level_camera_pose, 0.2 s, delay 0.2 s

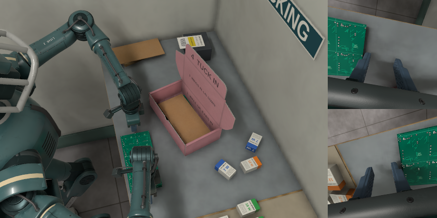R -62 1029 424, 3 99 -15, -23 15 96, 35. L -129 1032 719, -4 99 13, -21 -14 97, 46. Base. Camera 1821, -1 80 61, 100 1 0
R484757356503599485477515596035 L468758430496599513479486597046 B500500500

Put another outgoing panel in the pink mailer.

R484760359503599485478515596035 L468762427496599513479486597035
